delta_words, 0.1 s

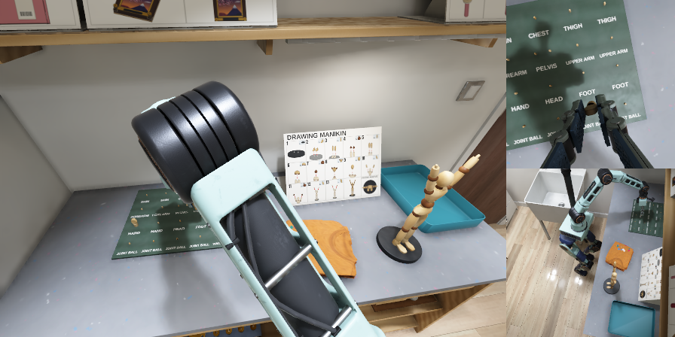R -196 550 510, 5 98 20, 98 -8 16, 18. Base. Head 3 39. Camera 1492, 0 63 78, 100 0 0

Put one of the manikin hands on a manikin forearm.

R right 48 up 22 near 6 ccw 1 tipright 2 close 18 B500500500 E500500
